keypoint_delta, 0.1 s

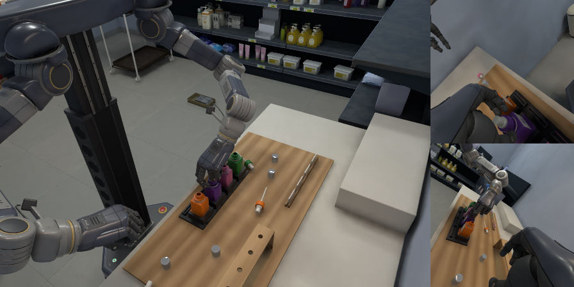R -213 574 405, 27 94 21, 75 -34 56, 25, tips 15 19 125, 15 74 126, 6 44 74, -10 40 66, -22 39 59. L -45 686 684, 0 100 0, 74 0 68, 34, tips 19 -23 124, 24 -71 125, 6 -72 125, -10 -40 60, -21 -40 54. Base. Camera 803, -3 63 78, 100 5 0

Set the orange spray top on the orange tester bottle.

R500500500503498503496501498t500500500i500500500m500500500r500500500l501500499 L500500500503500503497500497t496501500i500499500m500499501r500500503l500501502 B500500500
